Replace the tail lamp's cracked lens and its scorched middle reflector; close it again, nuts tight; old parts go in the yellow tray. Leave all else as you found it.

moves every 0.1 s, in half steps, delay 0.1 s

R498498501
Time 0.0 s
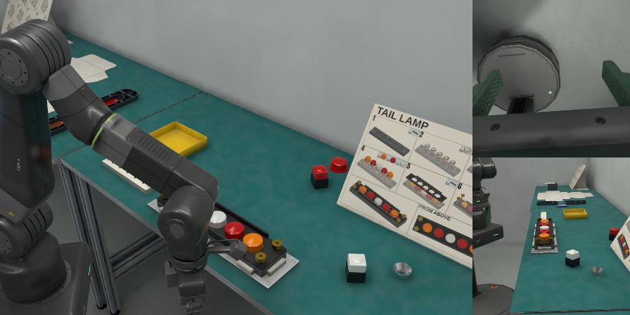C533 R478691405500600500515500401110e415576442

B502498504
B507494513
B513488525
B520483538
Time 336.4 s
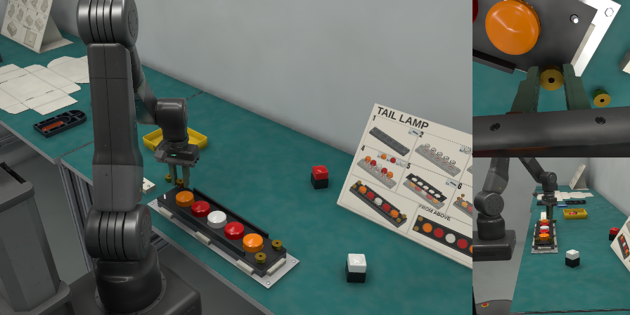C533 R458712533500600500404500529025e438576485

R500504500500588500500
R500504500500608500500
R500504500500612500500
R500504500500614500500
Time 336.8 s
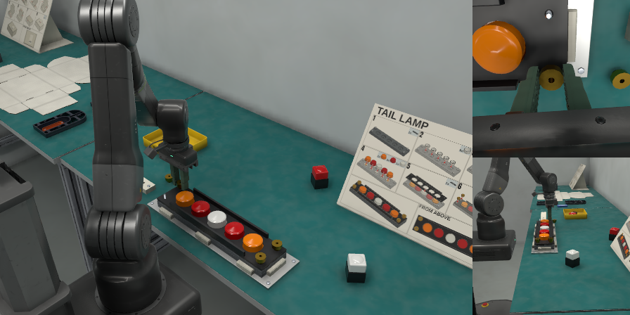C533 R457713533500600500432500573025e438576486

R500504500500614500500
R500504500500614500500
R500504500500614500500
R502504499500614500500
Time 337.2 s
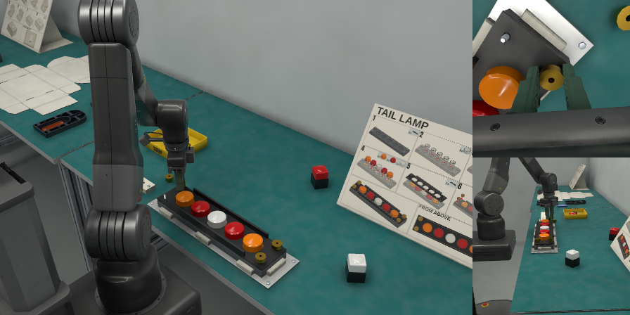C533 R457713533500600500509500600025e438576486

R502504499500614500500
R502504499500614500500
R502504499500612500500
R502504499500612500500
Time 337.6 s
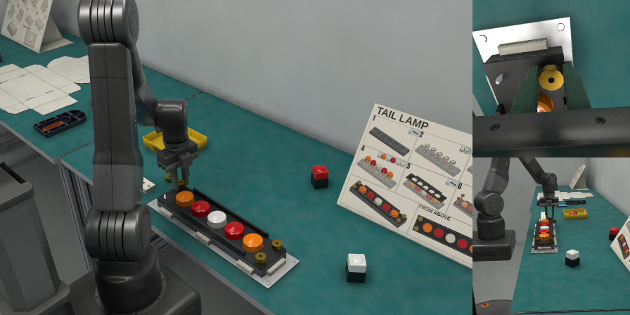C533 R458713533500600500580500560025e438576486

R502504499500614500500
R502504499501614502500
R502504499501614502500
R501504498500614500500
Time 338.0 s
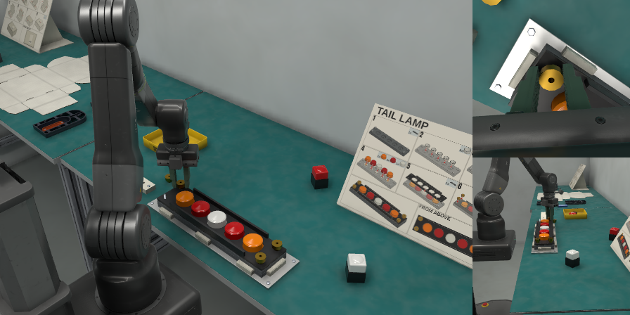C533 R458713533500600500596500472025e438576486

R501504498500614500500
R501504498501614502500
R501504498501612502500
R501504498500612500500
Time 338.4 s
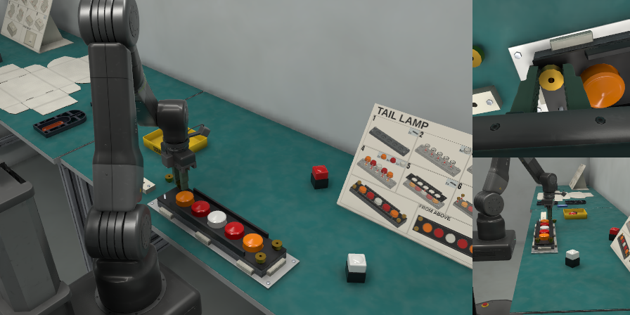C533 R458713533500600500553500415025e438576486

R501504498500614500500
R501504498501614502500
R499504498500614500500
R499504498500614500500
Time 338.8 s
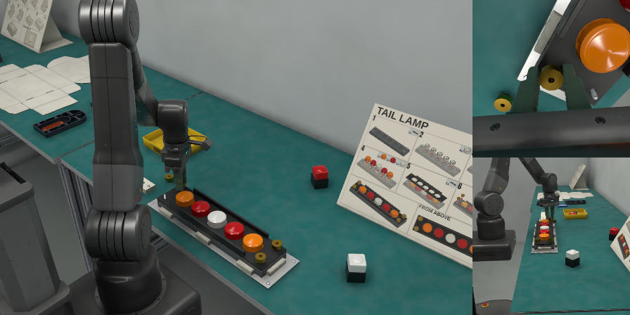C533 R458713533500600500473500404025e439576486

R499504498500614500500
R499504498500614500500
R499504498500606500510
R499504498500566500507
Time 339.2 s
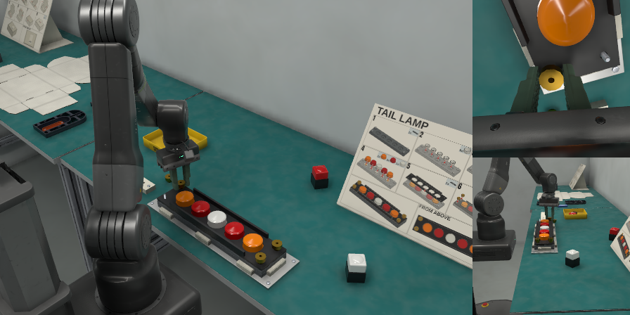C533 R458713533500600500410500456025e438576486

R499504498500526500500
hold
R502502499500492500500
R502498499500452500500
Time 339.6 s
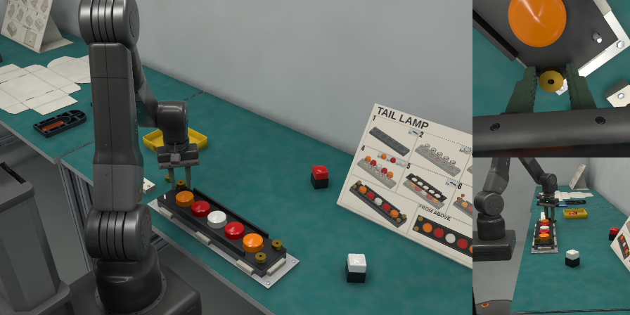C533 R458714532500600500401500484032e438577487

R500498500500412500500
R499498498500392500500
R499498498500388500500
R499498498501388502500
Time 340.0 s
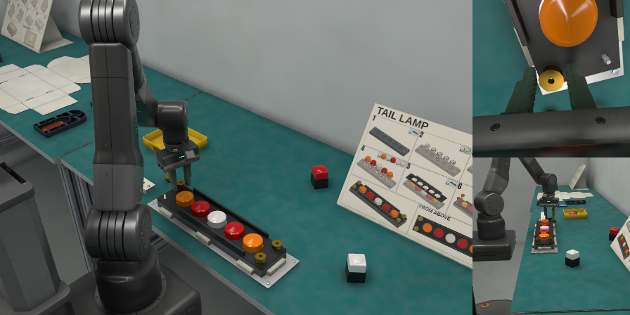C533 R458713533500600500424500435032e438576487

R500500500501388502500
R502500499500388500500
R501498498500388500500
R499498498500388500500
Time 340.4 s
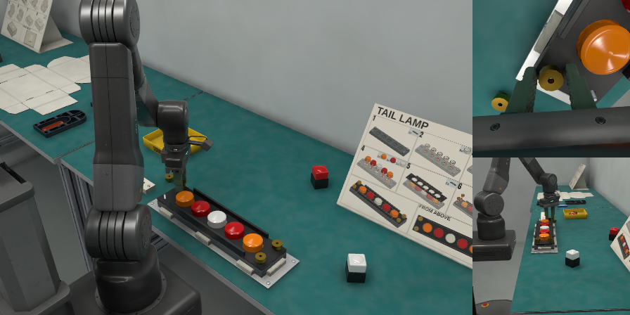C533 R458713533500600500497500400032e438577487

R500498500502388499500
R500500500500388500500
R499500498500388500500
R499500498500386500500
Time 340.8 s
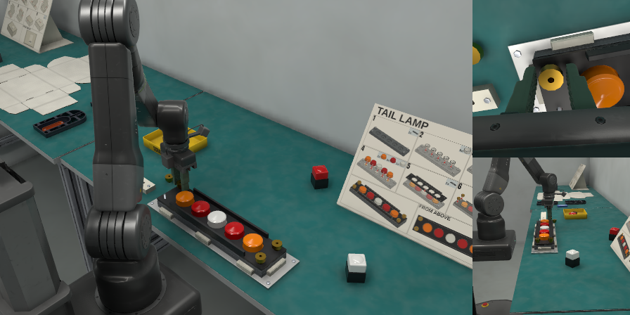C533 R458713533500600500572500430032e438576487

R501498498500386500500
R502498499500388500500
R500498500500388500500
R499500498500388500500
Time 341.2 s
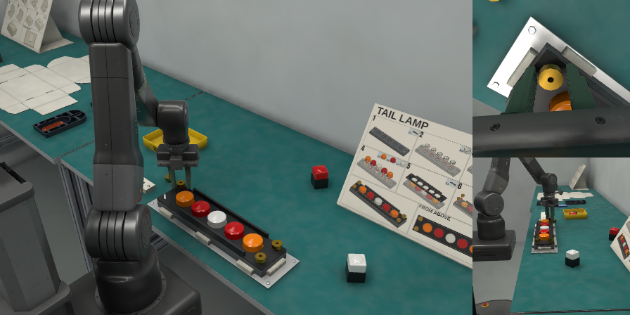C533 R458713533500600500599500517032e438576487

R499500498500388500500
R501498498500388500500
R499498498502388499500
R499498498502388499500
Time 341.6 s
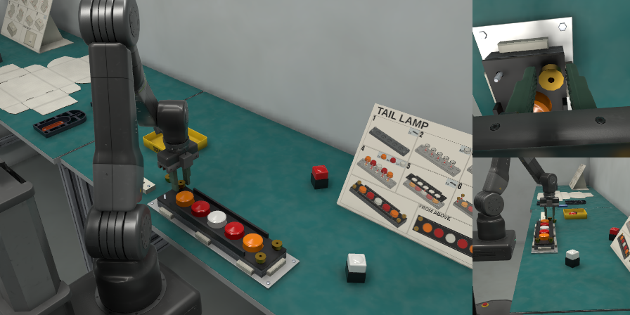C533 R458713533500600499562500578032e438576487

R500498500500388500500
R502498499500388500500
R502500499500394500500
R499500498500434500500
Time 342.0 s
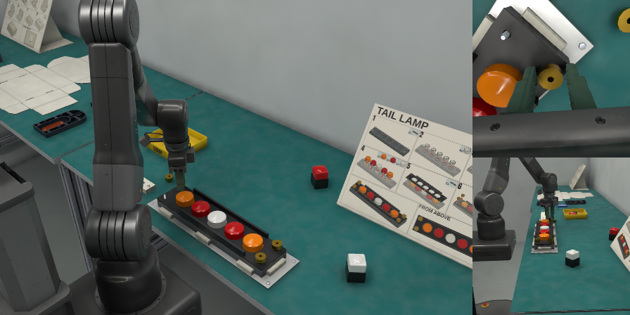C533 R458713533500600500484500599032e438576486

R499500498500476500500
hold
R499498498500500500468
hold
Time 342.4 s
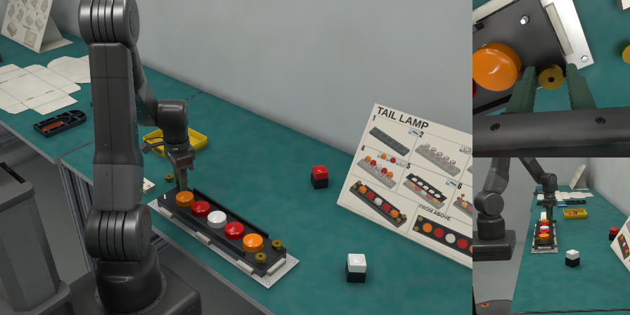C533 R458713533500600500456500590032e438576487

hold
R502500499
hold
hold
hold
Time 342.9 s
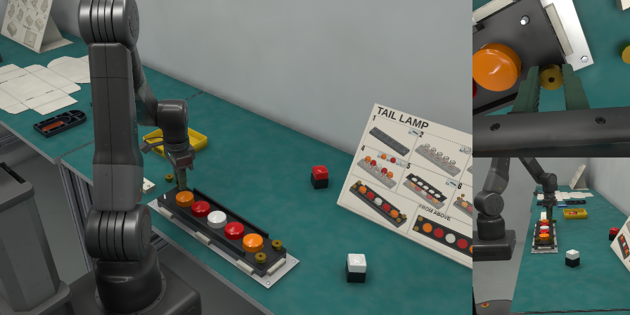C533 R458713533500600500456500590024e438576486

hold
R502500499500546500500
R502500499500592500500
R502500499500612500500
R502500499500614500500
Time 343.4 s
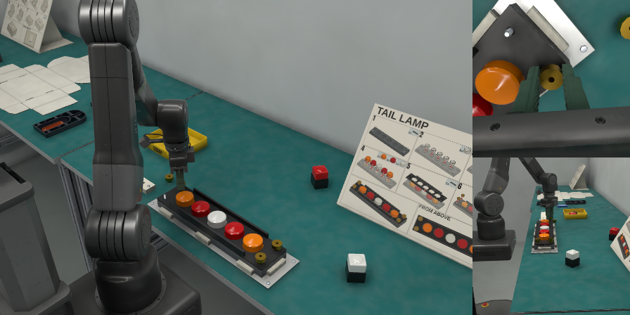C533 R458713533500600500497500600024e438576486

R502500499500614500500
R501500498500614500500
R501500498500614500500
R501500498500614500500
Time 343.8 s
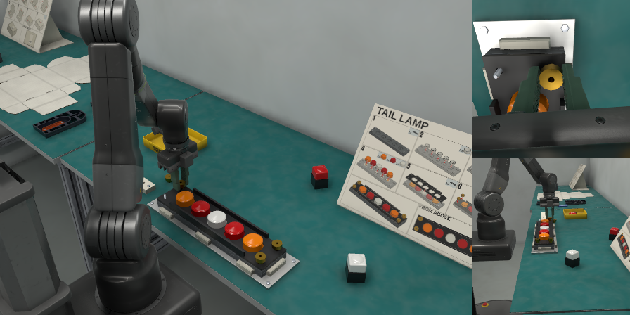C533 R458713533500600500579500561024e438576486

R501500498500612500500
R501500498500612500500
R501500498500612500500
R501500498500612500500
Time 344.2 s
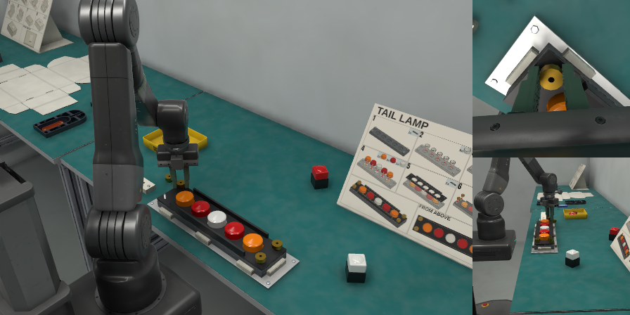C533 R458713533500600500600500493024e438576486

R499500498500614500500
R499500498500614500500
R499500498500612500500
R499500498500612500500
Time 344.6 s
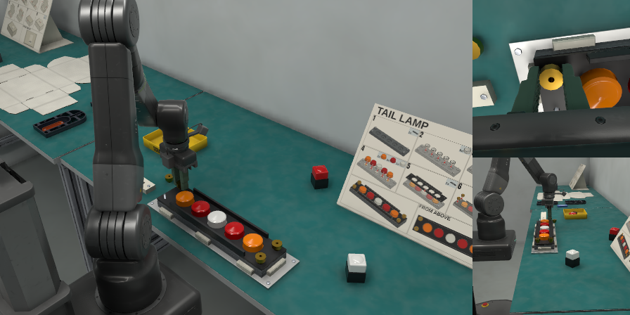C533 R458713533500600500561500421024e438576486

R499500498501612502500
R499500498501612502500
R499500498500612500500
R499500498500614500500
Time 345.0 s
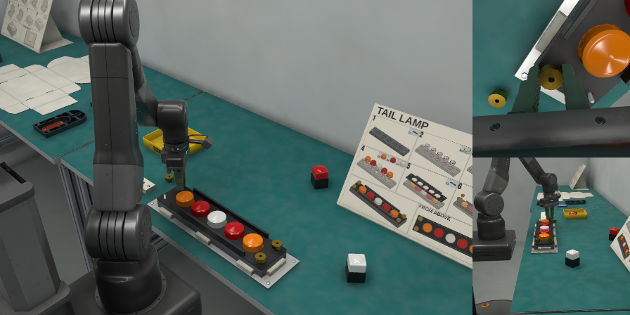C533 R458713533500600500483500401024e438576486

R500500500501614502500
R500500500500612500500
R500500500500612500500
R500500500501606502510
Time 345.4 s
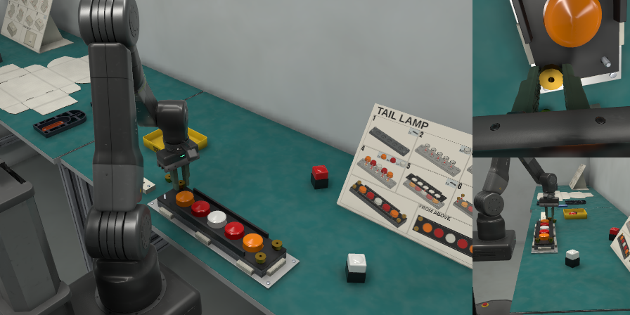C533 R458713533500600500416500446024e438576487

R500500500500566500509
R500500500500524500500
hold
hold
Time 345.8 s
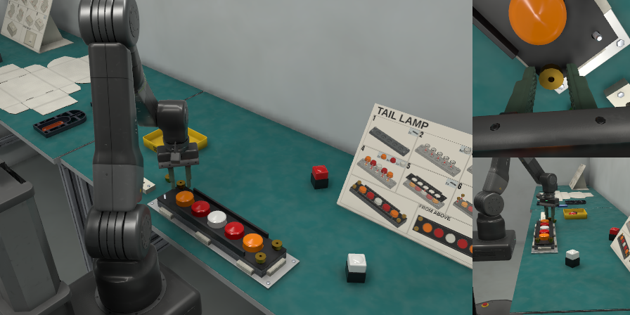C533 R458713533500600500401500484034e438576487

hold
R501498498500492500500
R501498498500454500500
R499500498500412500500
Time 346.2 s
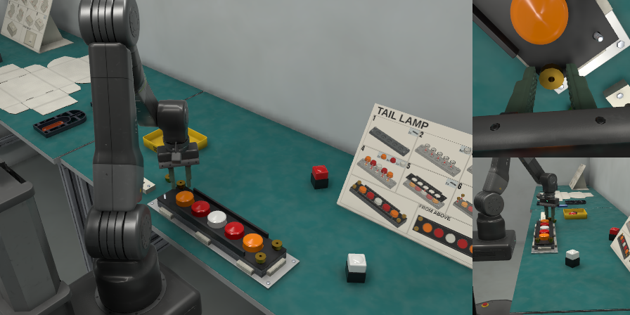C533 R458713533500600500402500478033e438576487

R499500498500392500500
R499500498500388500500
R499498498500388500500
R500498500500388500500
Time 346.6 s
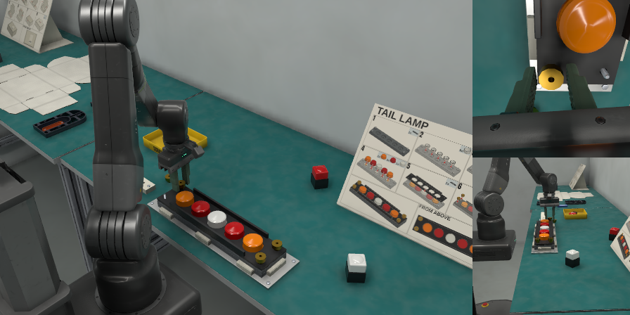C533 R458713533500600500456500410033e438576487

R502500499501386502500
R501500498501386502500
R499500498500388500500
R499498498502388499500
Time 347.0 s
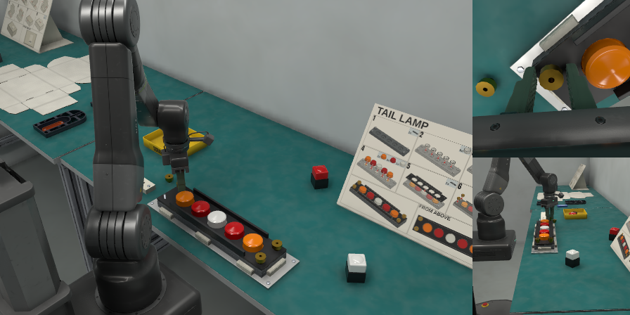C533 R458713533500600500528500404033e439576487

R499498498500388500500
R501498498500388500500
R500500500500388500500
R500500500500388500500
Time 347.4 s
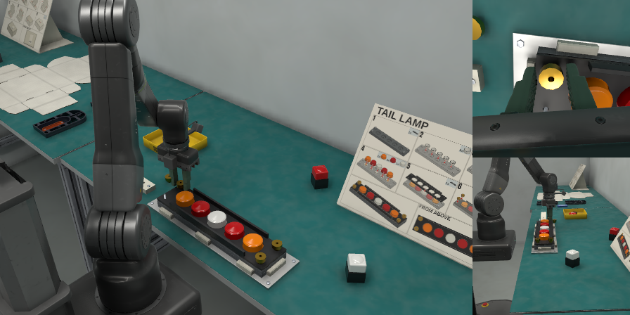C533 R458713533500600500594500465033e438576487

R500500500500388500500
R501500498502388499500
R501500498502388499500
R499498498500386500500
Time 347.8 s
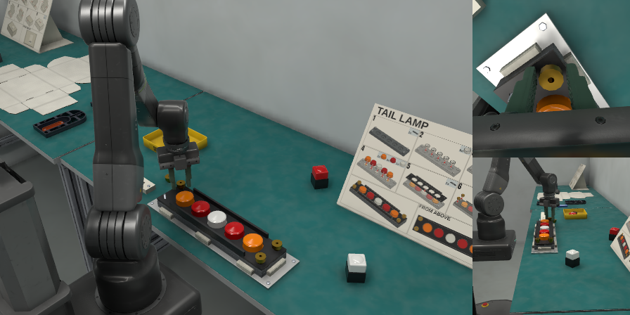C533 R458713533500600500593500537033e438576487

R500498500500386500500
R499498498500388500500
R501500498500388500500
R501500498500388500500
